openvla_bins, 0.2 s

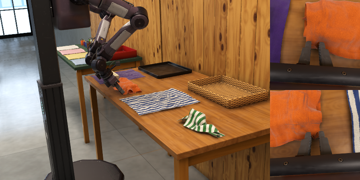R -77 6 1862, 58 68 45, 37 27 -89, 16. L -144 -44 2035, 58 68 45, 37 27 -89, 16. Base. Camera 588, -6 -95 -30

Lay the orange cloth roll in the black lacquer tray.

121 125 123 128 128 128 36 121 125 125 128 128 128 37 128 128 128
